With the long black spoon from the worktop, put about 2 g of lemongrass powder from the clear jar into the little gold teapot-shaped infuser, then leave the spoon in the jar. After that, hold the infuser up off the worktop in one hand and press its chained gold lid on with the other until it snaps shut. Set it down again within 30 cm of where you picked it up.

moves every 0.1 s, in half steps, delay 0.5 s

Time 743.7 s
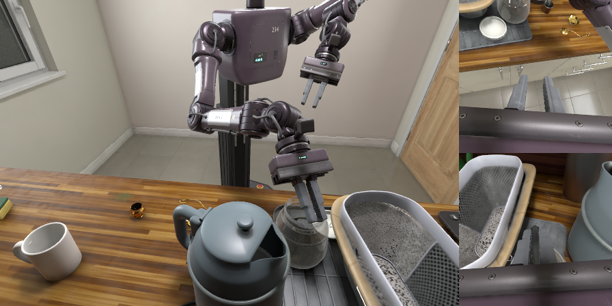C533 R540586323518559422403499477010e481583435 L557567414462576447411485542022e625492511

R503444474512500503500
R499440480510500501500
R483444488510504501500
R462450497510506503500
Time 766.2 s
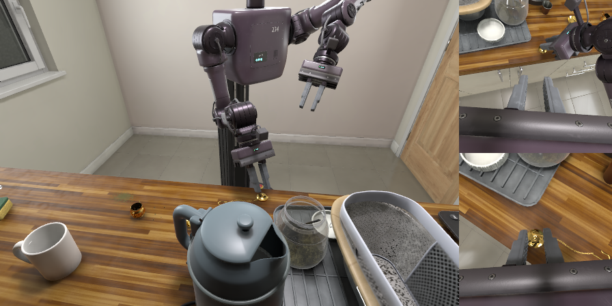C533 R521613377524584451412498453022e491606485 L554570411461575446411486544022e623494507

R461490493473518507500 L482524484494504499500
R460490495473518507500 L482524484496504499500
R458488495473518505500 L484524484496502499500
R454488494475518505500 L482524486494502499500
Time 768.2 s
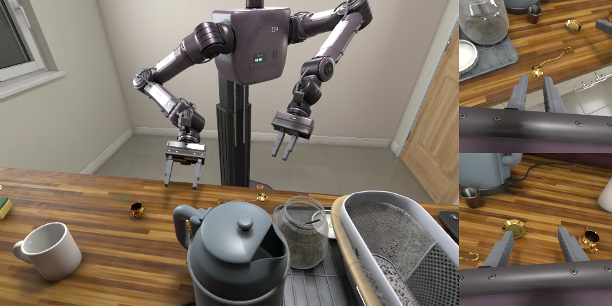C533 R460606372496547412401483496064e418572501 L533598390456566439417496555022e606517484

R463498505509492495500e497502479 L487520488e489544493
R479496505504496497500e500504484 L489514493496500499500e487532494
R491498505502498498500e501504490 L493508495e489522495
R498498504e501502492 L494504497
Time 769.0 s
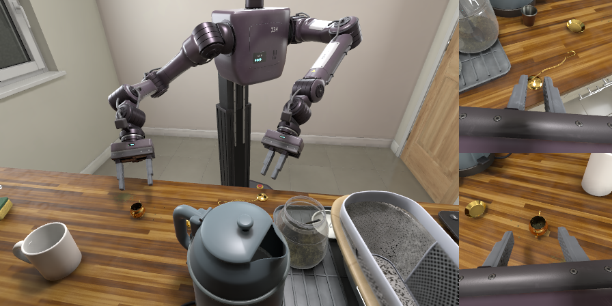C533 R433607375519561423403500477064e421575503 L525609383455562436418500558022e601531480

R503508494 L498506498500498500500
R504520486e497502490 L493514491500494500500e484526496
R505528478e499506474 L490520487500490500500e480540496
R505534472 L490524485498488500500
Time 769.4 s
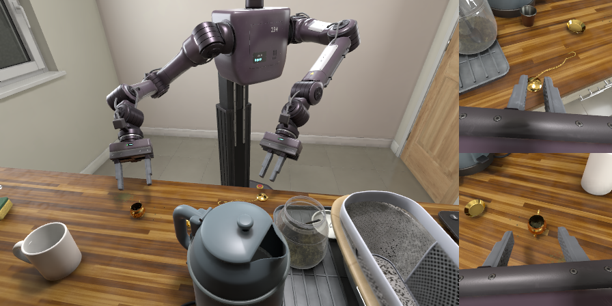C533 R433608375519561423403500476064e421575503 L524609383455562435418500557022e600531480

R508534471500500502500 L490524487498490500500
R507530477 L493522493500494500500e480536499
R506520481 L498518498500496500500e486534500
R506512487 L502514502
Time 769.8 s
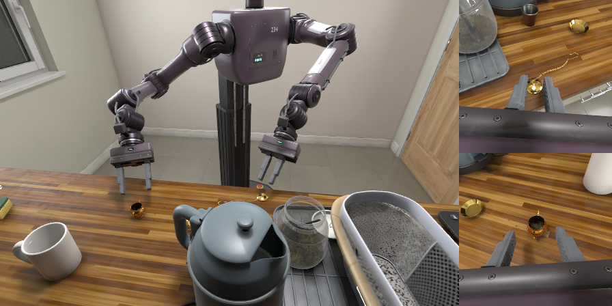C533 R434612372519562423403500476058e421576500 L523612380458562434416500554018e598536479

R505506491 L501508504
R503504494 L501504504
R500502498 L500502502
hold
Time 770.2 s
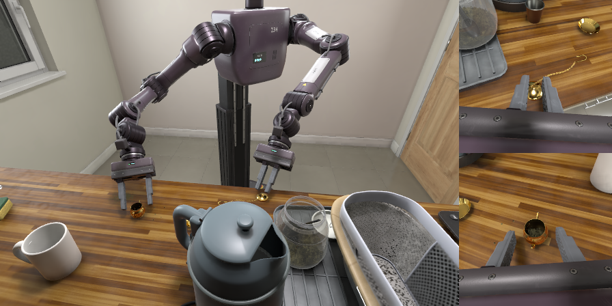C533 R435619365519562424403500476058e422578494 L521618378461562431413500549018e594543479

R502498502
R502498502500500500460 L501498504500500500482
R502496502500500500460
R501498504500500500460
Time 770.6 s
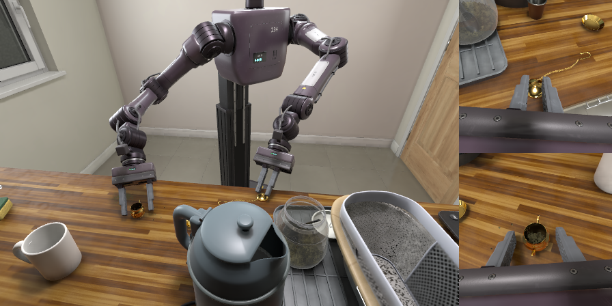C533 R436621363518562423403500476058e422578492 L521619378461561431413500549018e593545479

hold
R499498504500500500460
R500496502500500500462
hold
hold
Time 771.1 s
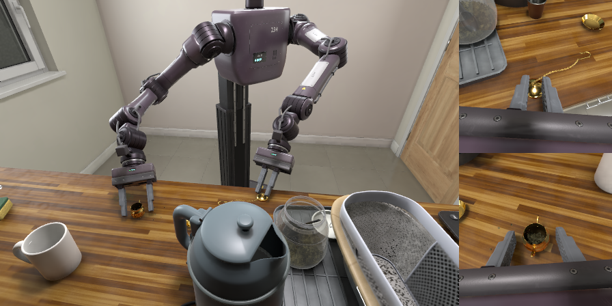C533 R436621363519562424403500476058e422578492 L521619378461562431413500549006e593545479

hold
hold
hold
hold
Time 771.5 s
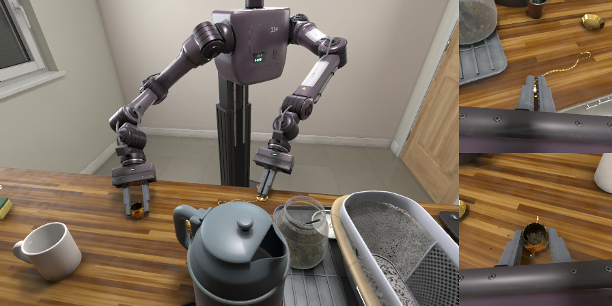C533 R436621363519562424403500476035e422578492 L521619378461562431413500549004e593545479

hold
R503492504500498500500 L502494502
R507486505 L500490502500502500500
R517476508500496500500 L500484502
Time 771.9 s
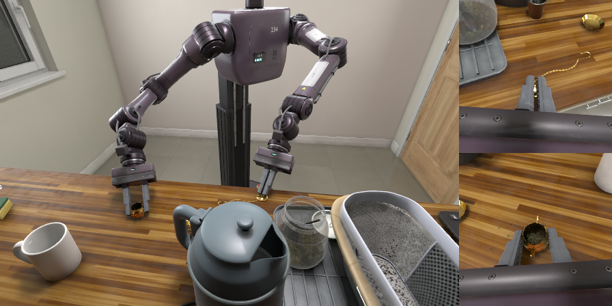C533 R436621363519562424403500476035e422578492 L521619378461562431413500549004e593545479

R529470512500492500500 L500478502500504500500
R546468520498488500500 L500472502498506500500
R563472530498482500500 L500468502498506502500
R580478540500478500500 L500468502500504502500
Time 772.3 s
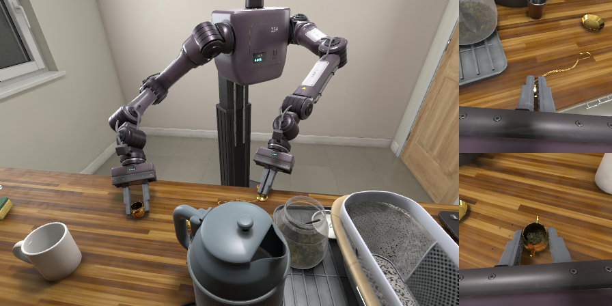C533 R437620363519562424403500475035e422578492 L521619378461562432413500550004e593544479

R589480545500476500500 L498468500500506500500
R593482546500474500500 L498468500500506500500
R595484548500472498500e494492501 L498468502500506500500
R595484548500472498500 L498470502500506500500
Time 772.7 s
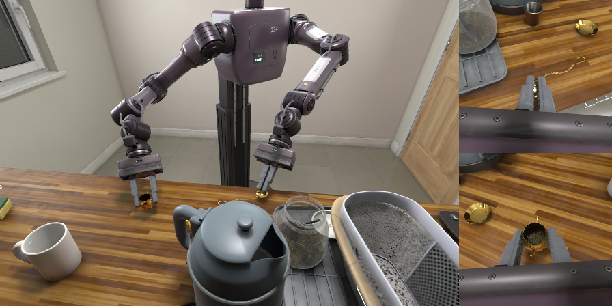C533 R446614367526562426406500467035e421577494 L521613377458561433415500553004e595541479

R593482548500474500500 L498470500500506500500e492478497
R593482546500474500500 L500470500500508500500e494480497
R593482544500474500500 L498472502500508500500
R590484536500476500500 L498472500500506500500
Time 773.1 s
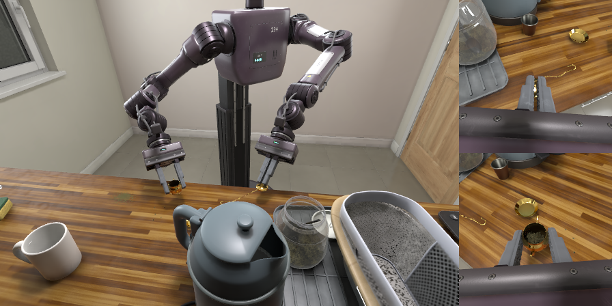C533 R466610377540562432414500449035e421577496 L520607377456561435417500556004e596538479

R586486525500476500500 L498470500500506500500
R583490514500476500500 L498472502500508500500
R580492504500478498500 L498472500498508500500
R576494491500480498500 L500472500500506500500
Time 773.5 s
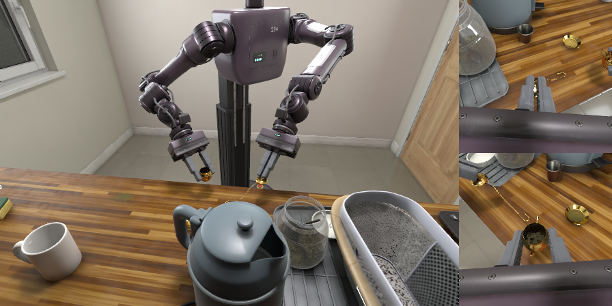C533 R487607386552562441426500433035e420576495 L520601376452562437421500561004e596534478

R570496485500480500500 L500472502500506500500
R561496483498482500500 L499474504500508500500
R548496484498486500500 L501478510500508500500
R532496490500492500500e506484454 L501486520500506500500
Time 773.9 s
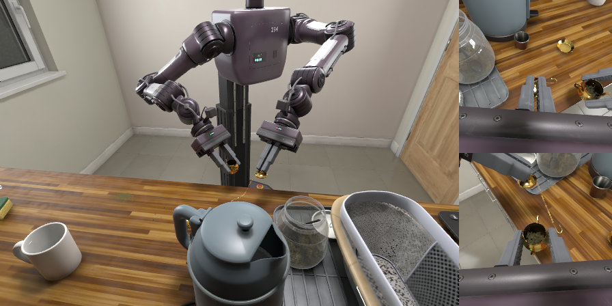C533 R506605389562562452439500421035e420575483 L519595376449561440424500565004e596531478

R519496496500496500500 L500494530500506500500
R508496501 L501498536500508500500e517492506
L503502539500508500500e521490509
R500498502 L502510529500506500500
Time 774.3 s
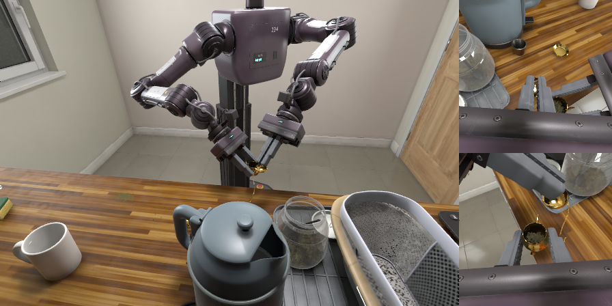C533 R519605385568561460450500414035e422572467 L519590376446562443427500569004e597528479

L502514514
L501512506
L501506504
L501502504
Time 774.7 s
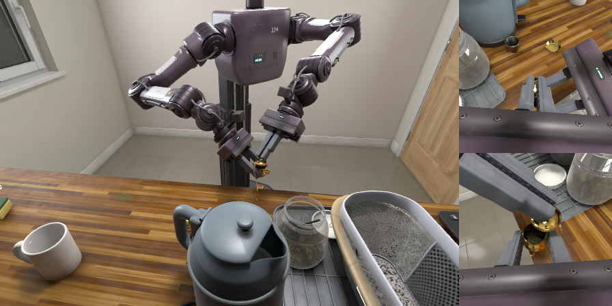C533 R522604384569562461451500413035e422571464 L520590383443562446431500573004e602526481

hold
hold
hold
hold
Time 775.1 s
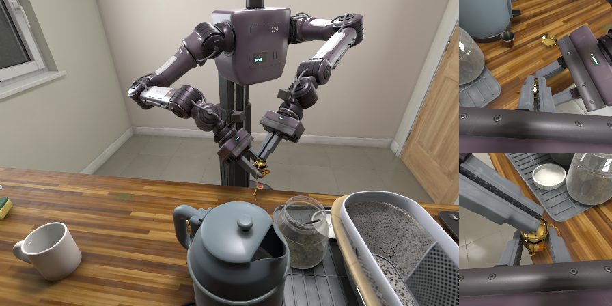C533 R522604384569562461451500413035e422571464 L520592384442562447432500573004e603527481

L500502502
L500504502
L499506504
L499506504
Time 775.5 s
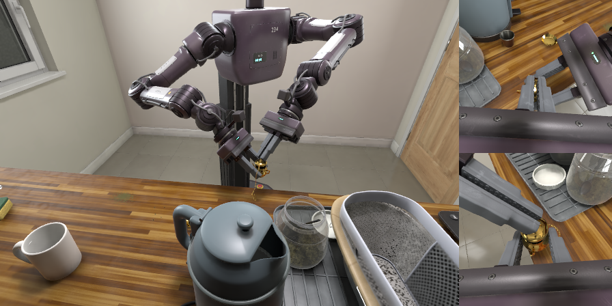C533 R522604384569562461451500413035e422571464 L520593384442562447432500573004e603527481

L501506504
L501506504
L502504502
hold
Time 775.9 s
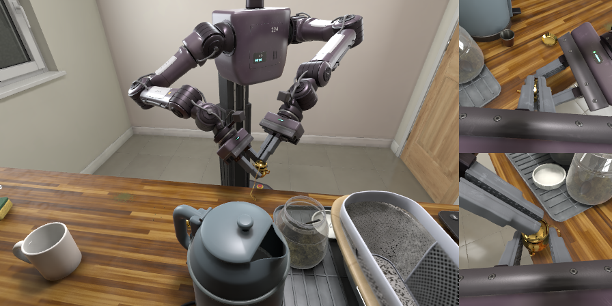C533 R522604384569562461451500413035e422571464 L520594384442562447432500573004e603528481

L503498504
L503498506
L499498506
L495498505
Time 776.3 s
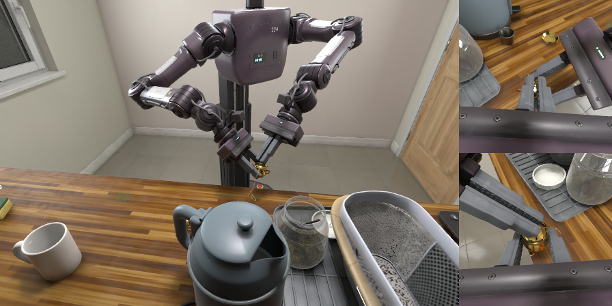C533 R522604384569562461451500413035e422571464 L520595384442562447432500573004e603529481

L496500503
L498500500
L502500498
L504500499
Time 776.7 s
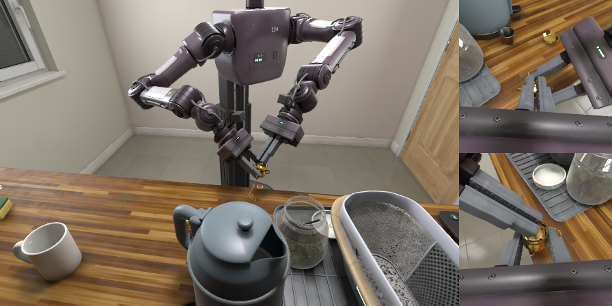C533 R522604384569562461451500413035e422571464 L520595384442562446432500573004e603529481

L504504502
L501508504
L501514504
L501518504
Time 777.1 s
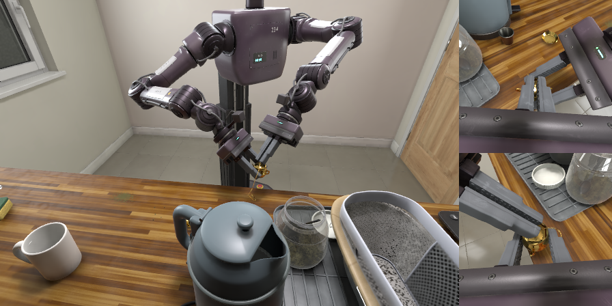C533 R522604384568562461451500413035e422571464 L519595384442562447432500573004e602529481

L504520502
L504520502
L504520502
hold
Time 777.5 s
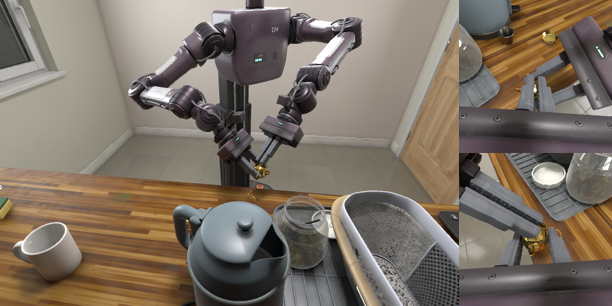C533 R522605384568562462451500413035e422571464 L519596384442561447432500574004e603530481

hold
L503514504
hold
hold
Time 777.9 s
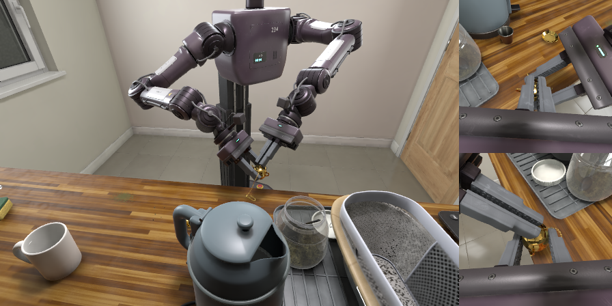C533 R521606384568563462451500413035e422571464 L519598384441560446432500574004e603531481

L504518502
L504524502
L503530504
L503536504
L504536502
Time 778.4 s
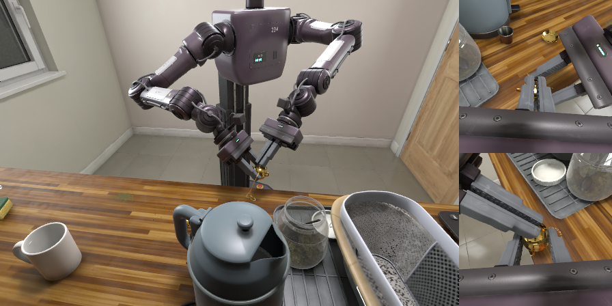C533 R522606384568563462451501413035e422571464 L519598384441560446432500574004e603531481

L504534502
hold
hold
L505524505
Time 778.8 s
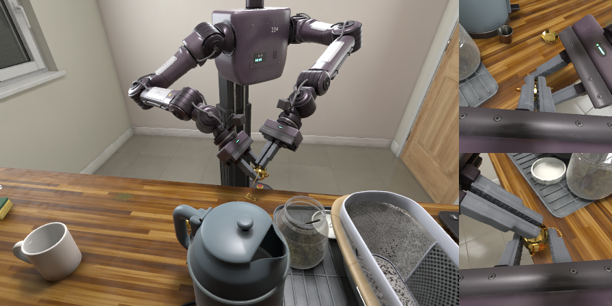C533 R521607384567564462450501413035e422571463 L519599384441560446432500574004e603533481

L505518505
L504508502e483494492
L504500502e487488492
L504494502e491490495
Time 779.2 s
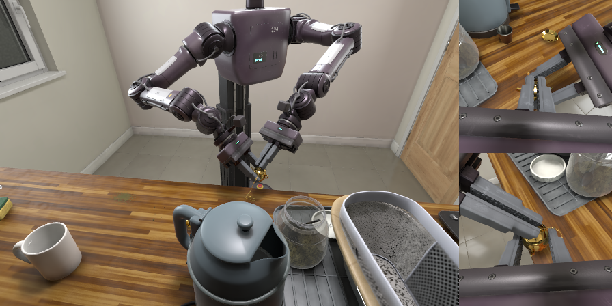C533 R521608384567564462450501413035e422571463 L519600384440559446433500574004e603533481

L501494504e492494497
L502494502
L502496502500500500514
L502498502500500500500
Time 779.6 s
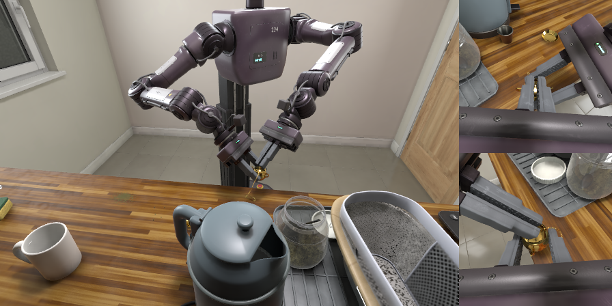C533 R522606384568563462451501413035e422571464 L520598384441560446432500574004e603531481

hold
hold
L501496504
R499500504 L503488504
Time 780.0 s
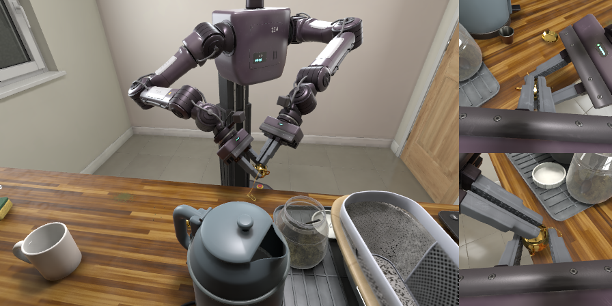C533 R522604384569562461451500413035e422571464 L520596384442561446432500573004e603530481

R499502506 L505478507
R497506506 L511466511
R491508505 L516456518
R477510503 L521452525
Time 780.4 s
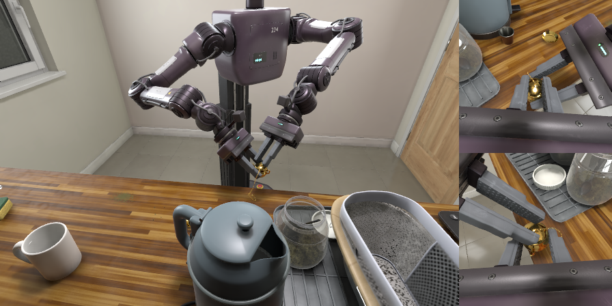C533 R522604384569561461451500413035e422571464 L520596384442561446432500573018e603530481

R460512501 L528454530
R442516499 L528454530e530468520
R428516497 L525460527
R420516494 L521466523
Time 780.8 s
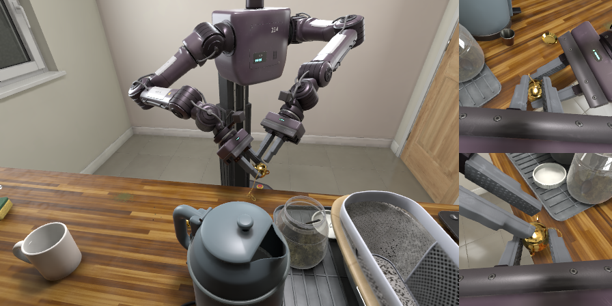C533 R521605384569562461451500413035e422572465 L521591385442561446432500573018e606526482

R418516494 L518474518
R420516492 L513482512
R420518494 L507488509
R422518494
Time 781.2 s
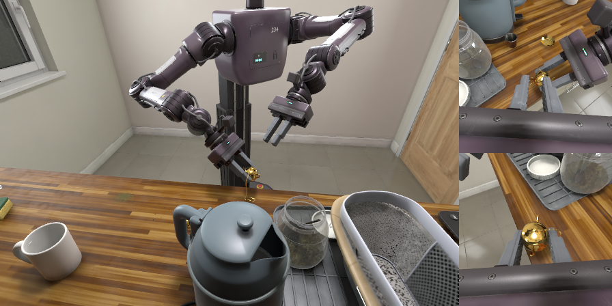C533 R511609384569561461451500413035e420572473 L527581391442561446432500573018e614519487

R426516495
R436514494
R450514496
R468514498
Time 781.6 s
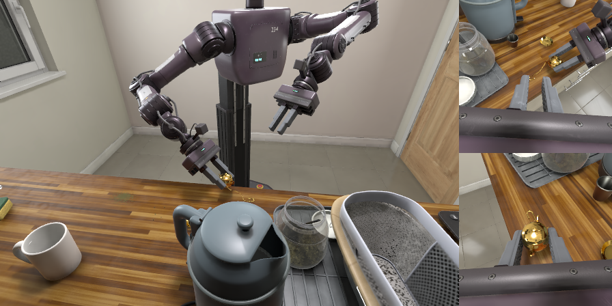C533 R493613381569561461451500413035e418571479 L530576394442561446432500573018e617517490

R482514502
R492512503
R496510503
R498506502
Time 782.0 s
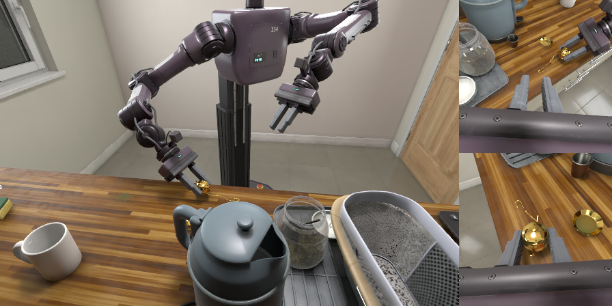C533 R477617380569561461451500413035e416569480 L530576394442561446432500573018e617517490

R500502502500500500527
hold
hold
hold
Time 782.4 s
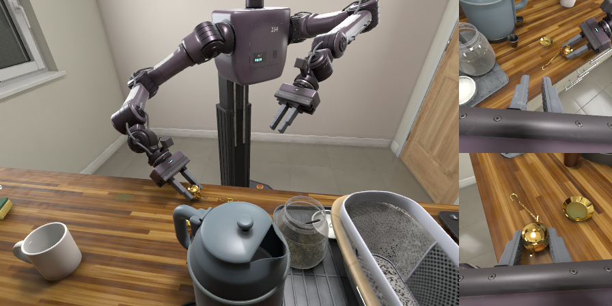C533 R474620379569562461451500413035e416569480 L531576394442561446432500573018e617517490

hold
hold
hold
hold
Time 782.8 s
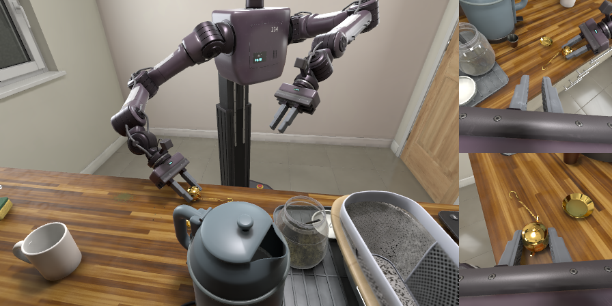C533 R473621379569562461451500413044e416569480 L531576394442561446432500573018e617517490

R495494505
R491490509
R482482514
R474474517
R469466520
R467458522
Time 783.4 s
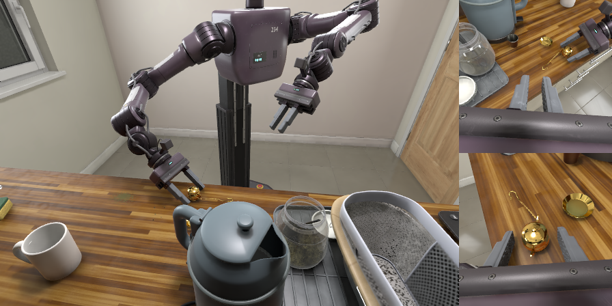C533 R473621379569562461451500413062e416569481 L531576394442561446432500573018e617517490

R465452524
R465446524e488480515
R469446520
R476454517
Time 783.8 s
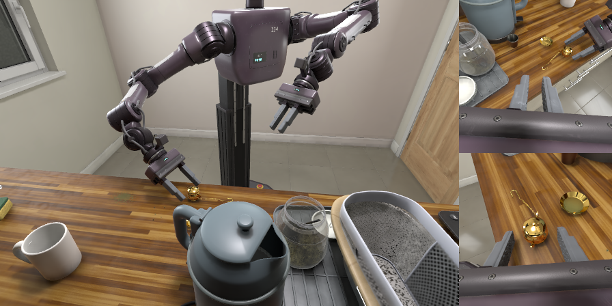C533 R468617382569562461451500413062e415567484 L531576394442561446432500573018e617517490

R484468514
R491480509 L502498502
R495490505
hold
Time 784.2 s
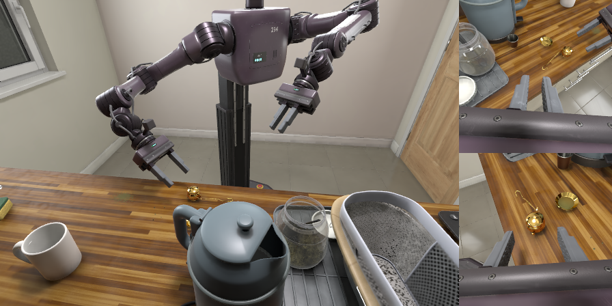C533 R460606386568562461451500413062e413564489 L531576394442561446432500573018e617517490

hold
hold
hold
hold
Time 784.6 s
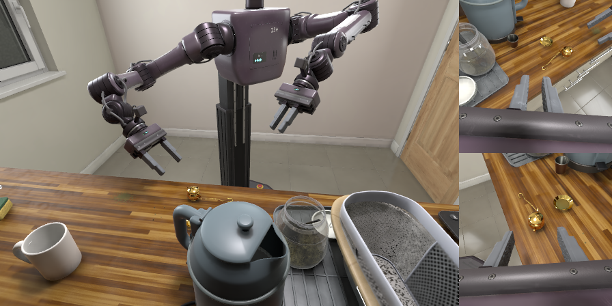C533 R457600388569562461451500413062e412563490 L531576394442561446432500573018e617517490

hold
hold
hold
hold
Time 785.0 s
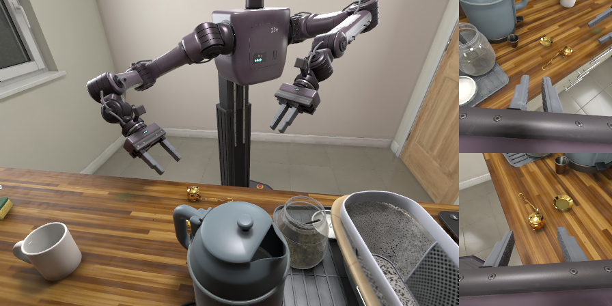C533 R457600389569562461451500413062e412563490 L531576394442561446432500573018e617517490

hold
hold
hold
hold
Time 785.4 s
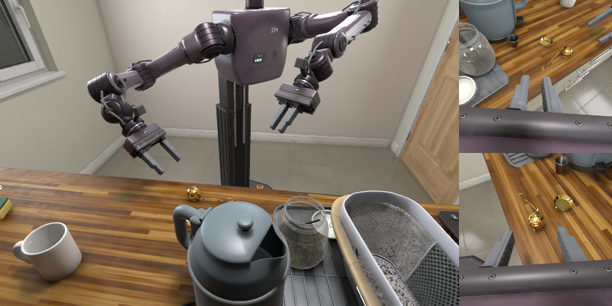C533 R457600389569562461451500413062e412563490 L531576394442561446432500573018e617517490

done
